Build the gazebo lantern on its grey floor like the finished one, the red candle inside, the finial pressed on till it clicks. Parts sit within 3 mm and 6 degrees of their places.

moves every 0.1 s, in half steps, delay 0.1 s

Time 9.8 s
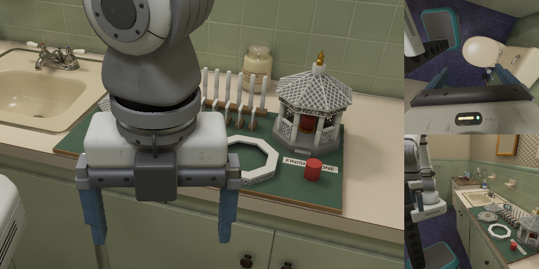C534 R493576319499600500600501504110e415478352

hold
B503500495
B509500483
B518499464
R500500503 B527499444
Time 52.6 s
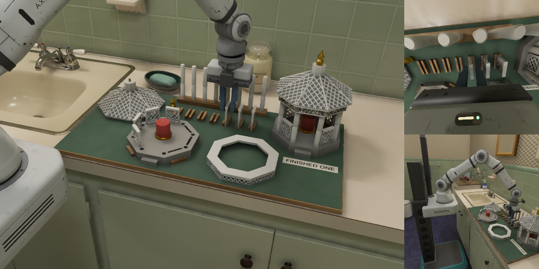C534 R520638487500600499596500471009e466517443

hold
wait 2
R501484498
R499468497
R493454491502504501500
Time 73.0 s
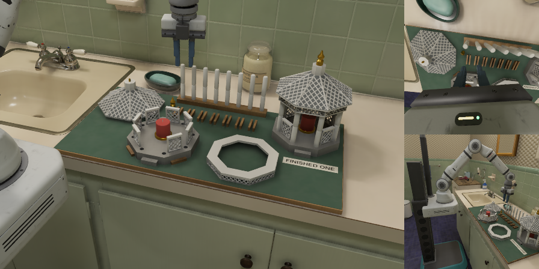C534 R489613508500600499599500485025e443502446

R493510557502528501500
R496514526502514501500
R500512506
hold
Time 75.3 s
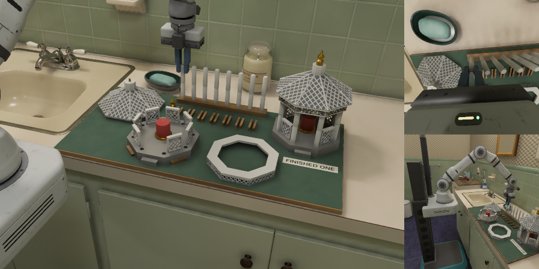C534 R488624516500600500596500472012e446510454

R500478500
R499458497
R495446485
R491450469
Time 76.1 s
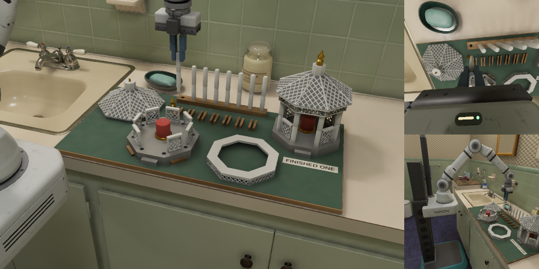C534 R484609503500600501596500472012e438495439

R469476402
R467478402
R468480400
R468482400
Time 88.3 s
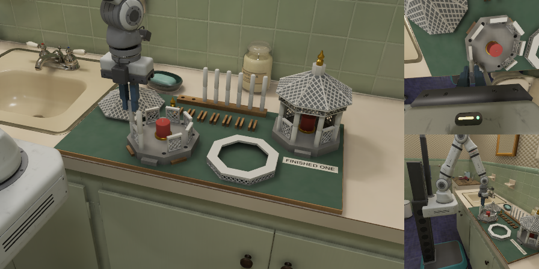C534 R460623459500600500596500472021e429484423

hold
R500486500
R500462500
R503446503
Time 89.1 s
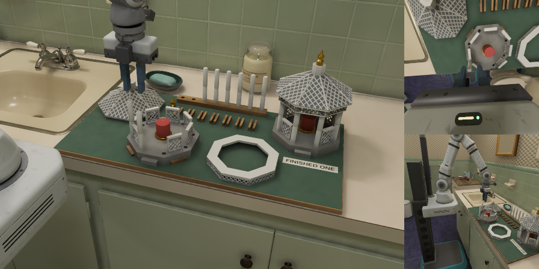C534 R465610466500600500596500472026e425482418

R573484584
R575492584
R575498584
R575502584
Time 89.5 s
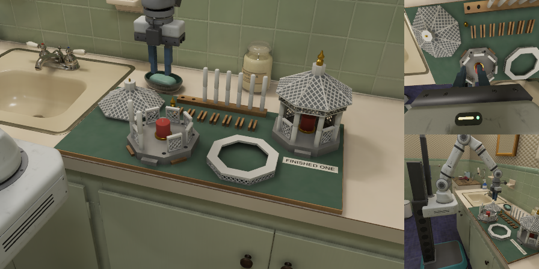C534 R480608483499600500596501472026e435488429

R576506587
R574510586
R575514584
R567520577
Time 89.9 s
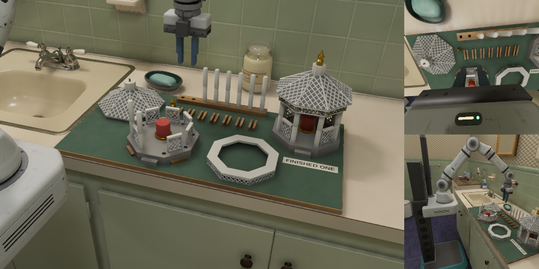C534 R496610501499600499596501472026e446500442

R557526565
R537528544
R518522520
R505512504
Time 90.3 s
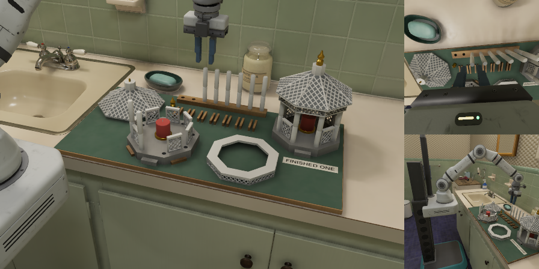C534 R504615511499600499596500472026e452510449

hold
R500502500
hold
hold
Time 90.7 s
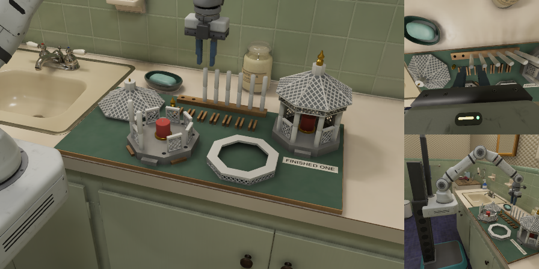C534 R504616511500600500596500472026e452510449

hold
R498516499
R500534500
R500544500
R500536500500500500475
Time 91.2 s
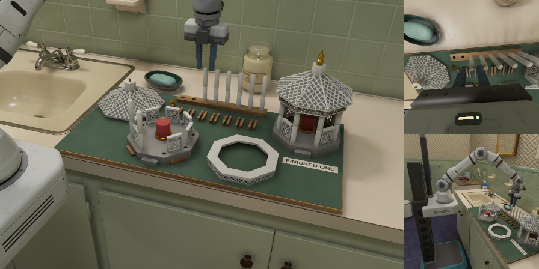C534 R504621511500600500596500472026e454513451

R498522499
R500508500
hold
R500500500
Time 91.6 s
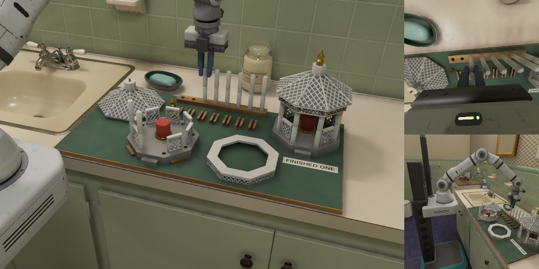C534 R504624511500600500596500472012e454514452

hold
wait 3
R500478500
R499456497
R487442489
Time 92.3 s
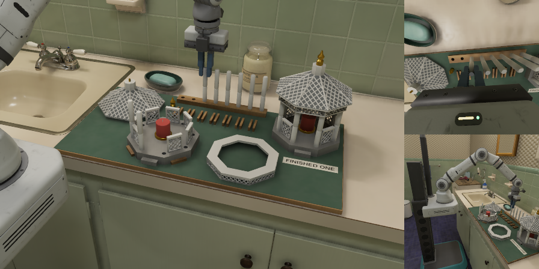C534 R504622511500600500596500472012e453512450

R471442474
R451446455
R435450436
R424458426
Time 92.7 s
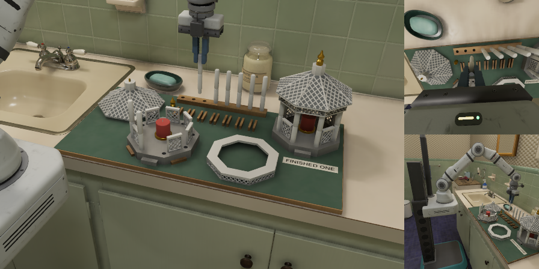C534 R497610504500600500596500472012e445500442

R420464424
R418472423
R418478423
R418486423
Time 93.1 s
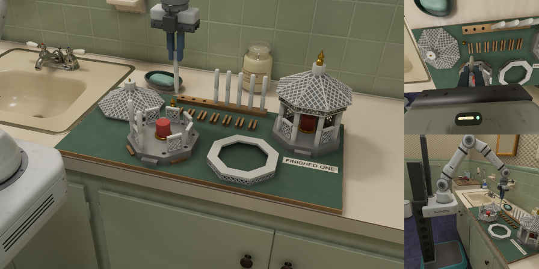C534 R481603488500600500596500472012e432487429

R421492427
R436504439
R454514457
R476518478
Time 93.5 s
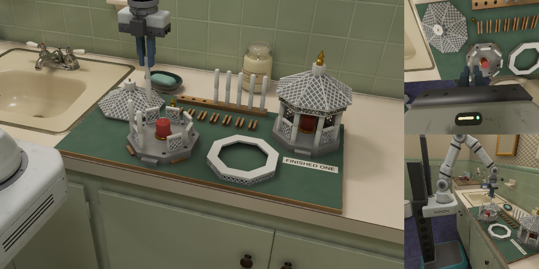C534 R466603474500600500596500472012e424481419

R491514495
R498508499
R500502500
hold
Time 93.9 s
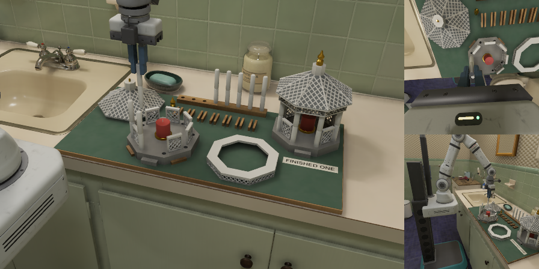C534 R464605473500600500596500472012e424482419

hold
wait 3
R500504500
R499512502
R499530502
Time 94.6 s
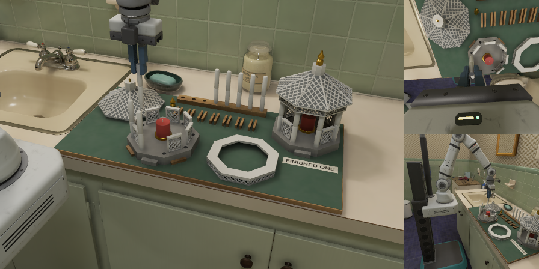C534 R464606473500600500596500472012e424482420

R500544500
R500552500
R500550500
R498538499
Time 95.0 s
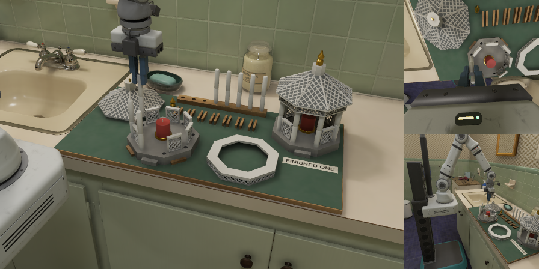C534 R464615473499600500596500472012e429485426

R500522500
R501516498
R500516500
R500518500
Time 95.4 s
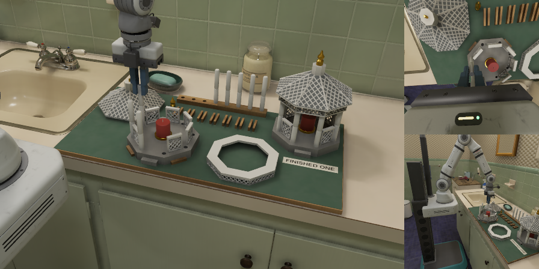C534 R464620473499600500596500472012e431487429

R500516500
hold
R500502500
hold
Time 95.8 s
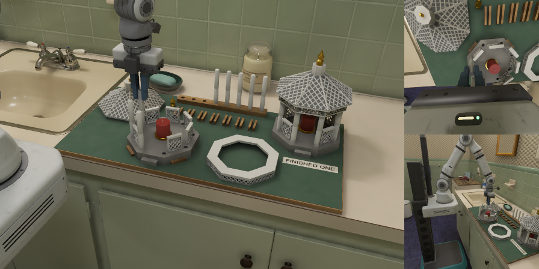C534 R464623473500600500596500472012e432488430

hold
R500502500500500500514
hold
hold
hold
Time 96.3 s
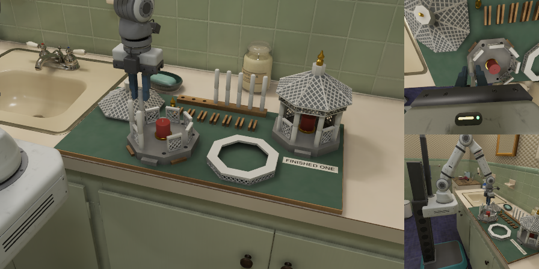C534 R464623473500600500596500472026e432488430

hold
hold
R500486500
R500462500
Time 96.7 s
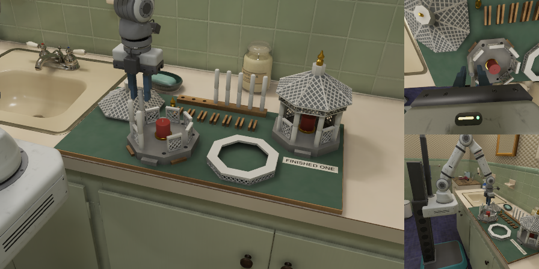C534 R464622473500600500596500472026e432487430

R503446503
R510446506
R529456520
R552466537
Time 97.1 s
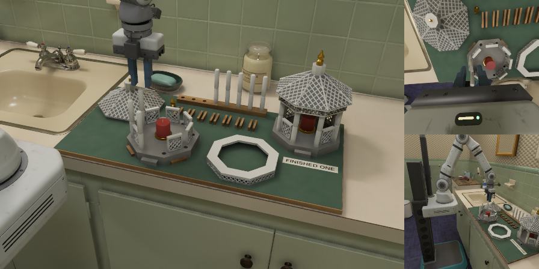C534 R466612475500600500596500472026e428484425

R571476551
R582484559
R583492562
R583498562
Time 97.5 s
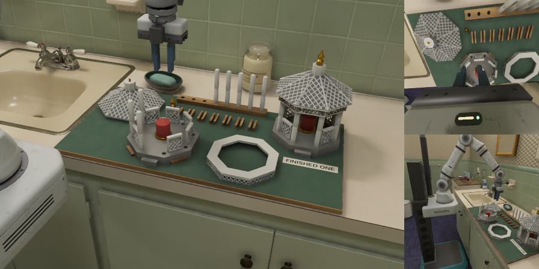C534 R482608487499600500596501472026e436490431

R584504560
R586508561
R584512560
R582516559
